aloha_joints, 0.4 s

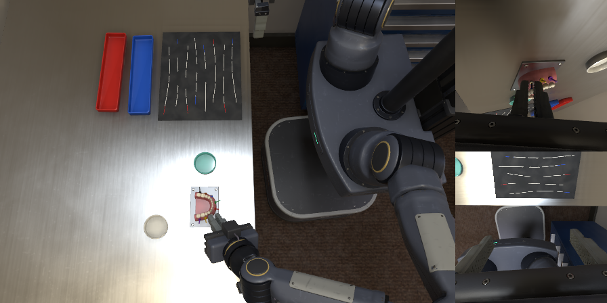R joints -53 7 -23 91 -15 93 30, 355 -130 292, 0 0 -100, 0 -100 0, 110. L joints 72 45 64 104 -21 41 -98, 483 266 39, 34 -62 -71, 94 15 31, 7. Torso joints 473. Camera 461 345 860, -3 -29 -96, -99 10 0
[1.250, 0.783, 1.114, 1.811, -0.369, 0.711, -1.707, 0.07, -0.924, 0.117, -0.406, 1.588, -0.258, 1.622, 0.525, 1.00, 0.473]

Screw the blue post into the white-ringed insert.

[1.136, 0.658, 0.901, 1.816, -0.073, 0.668, -1.051, 0.08, -0.923, 0.117, -0.406, 1.587, -0.258, 1.622, 0.525, 1.00, 0.473]
